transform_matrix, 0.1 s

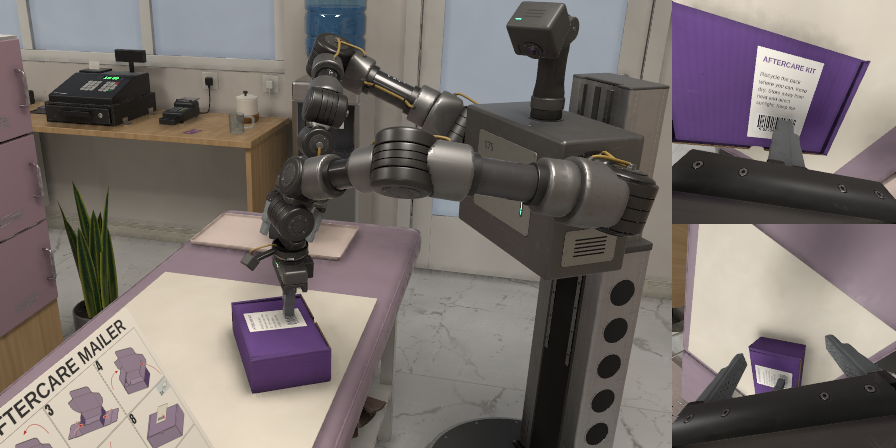R 530 -213 187, 33 8 -94, -91 -23 -34, 110. L 573 -40 93, 0 -14 -99, -2 -99 14, 0. Base. Camera 852 1138 736, -29 -89 -36, -95 30 1
right matrix: 0.245 -0.912 0.329 0.530 -0.970 -0.232 0.080 -0.213 0.003 -0.338 -0.941 0.187; gripper: 0.110
left matrix: 1.000 -0.019 0.002 0.573 -0.019 -0.990 -0.139 -0.040 0.005 0.139 -0.990 0.093; gripper: 0.000
base: 0.000 0.000 0.000

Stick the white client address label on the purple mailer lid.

right matrix: 0.245 -0.912 0.329 0.531 -0.970 -0.232 0.079 -0.212 0.004 -0.338 -0.941 0.186
left matrix: 1.000 -0.018 -0.001 0.567 -0.018 -0.990 -0.139 -0.040 0.001 0.139 -0.990 0.081
